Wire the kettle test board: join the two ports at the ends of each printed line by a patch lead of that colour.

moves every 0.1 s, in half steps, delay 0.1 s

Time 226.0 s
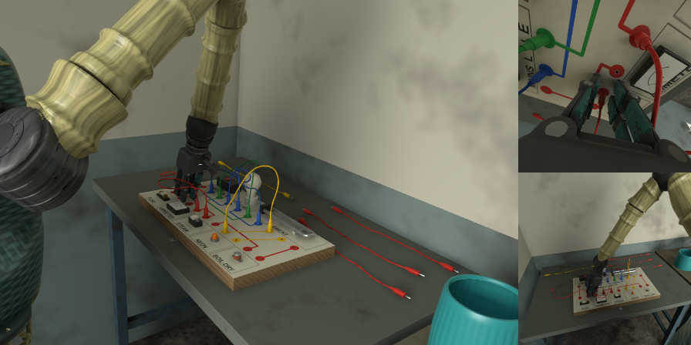C519 R453625563477594524428500431024e485471485

hold
R505474493496500496500
R514444485488500489500
R520416477482500483500
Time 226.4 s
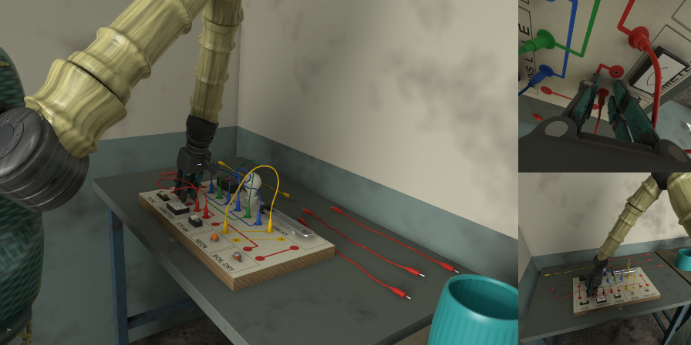C519 R454624563478595523428500431024e482469485

R524404473480500480500
R527396473477500478500
R528394472477500478500e397430463
R525406474480500480500e411446467
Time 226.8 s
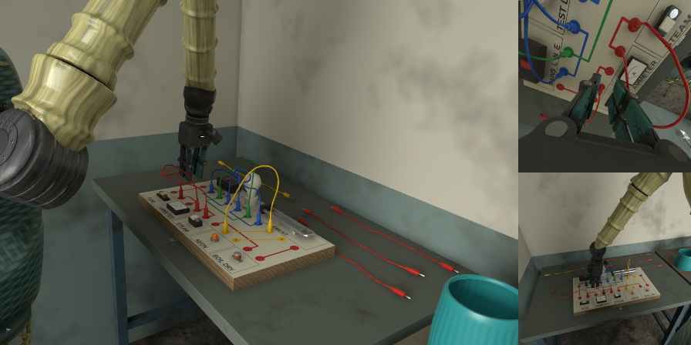C519 R459605557491599510428500431024e465453477

R520426480482500483500e435464475
R513458488
hold
hold
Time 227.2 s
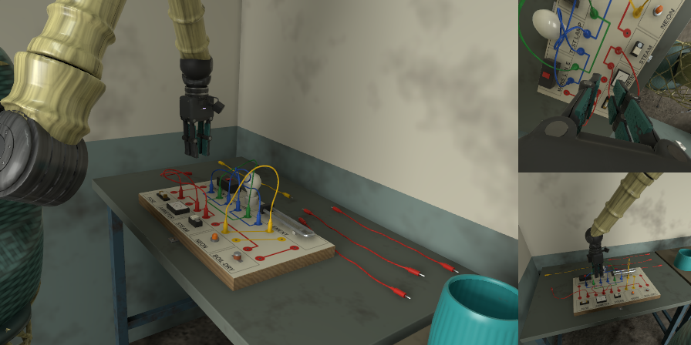C519 R463589553502600498428500431024e451445471

R499500501499500499500
hold
hold
hold
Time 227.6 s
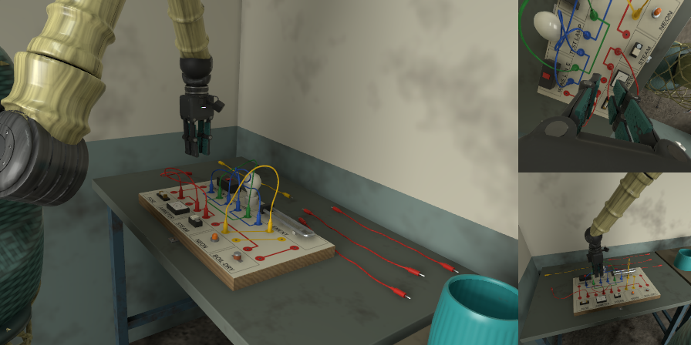C519 R463589553503600498428500431024e451445472

R506480495496500496500
R512460489491500492500
R511450488489500491500
R511458488492500491500
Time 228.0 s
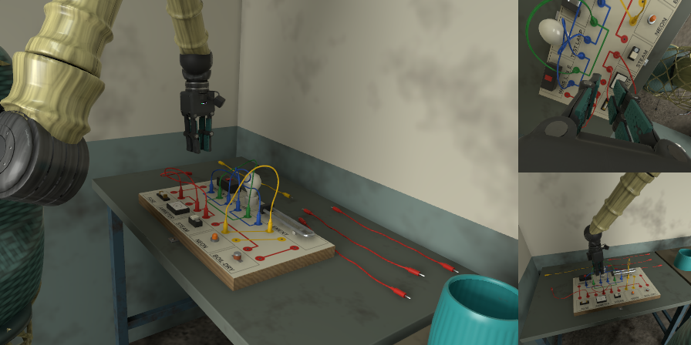C519 R464585552505600495428500431024e448443470

R507476493
hold
hold
hold
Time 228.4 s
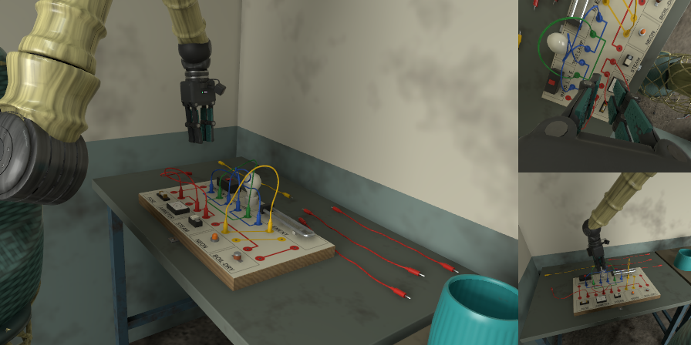C519 R465579550509599491428500431024e444441468

B500500495
R499500499 B500500481
B500500465
R503500497 B500500458
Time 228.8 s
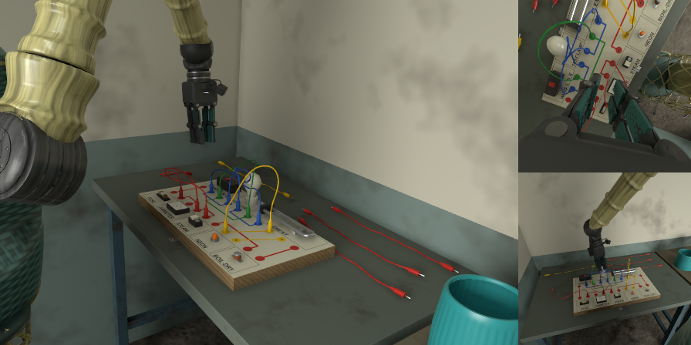C519 R468579548509599491426500432024e445441466

B500500464
B500500480
hold
R497500503
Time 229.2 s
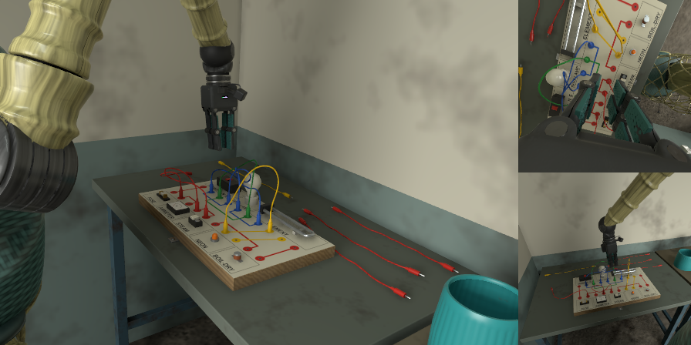C519 R481579536508599490420500440024e449441457

hold
hold
R490510522493488498500
R479520551485474495500
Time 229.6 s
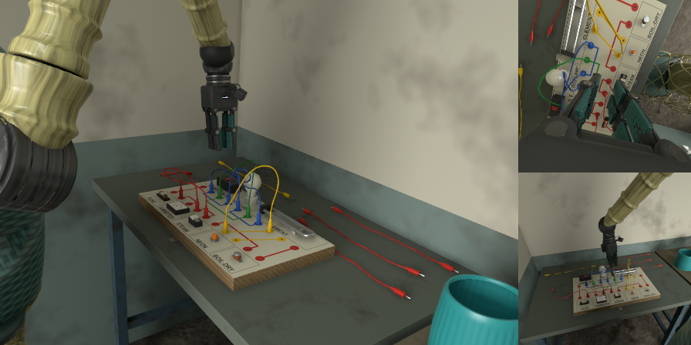C519 R480579536508599490420500440024e449441458

R469528579479462492500
R464528594477454489506
R459524601475448484500
R456522607474446480512
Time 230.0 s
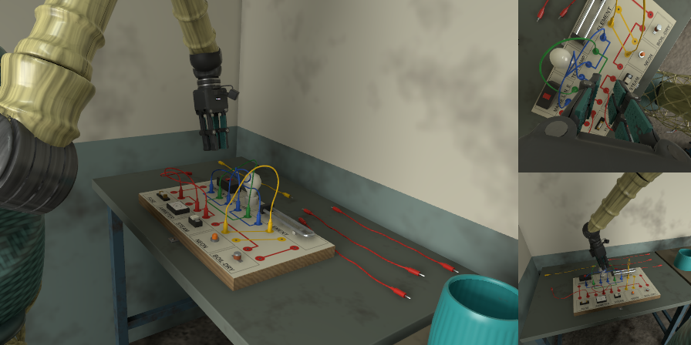C519 R475584551517596479438494422024e445449475

R454518611476444479500e472568589
R456514612479442476505e503570575
R461512610482440473500e515570567
R459512610485440471505e521574565
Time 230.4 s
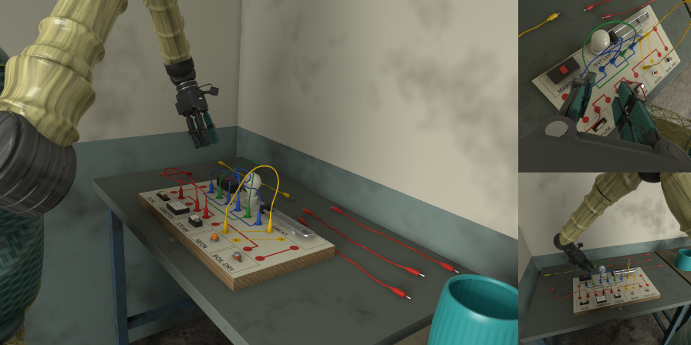C519 R465588575541587474473484405042e439464495

R456510612487438471500e528578561
R458512615492438470505e514578557
R460512614495438470500e509576551
R457514614498436467504e503574548
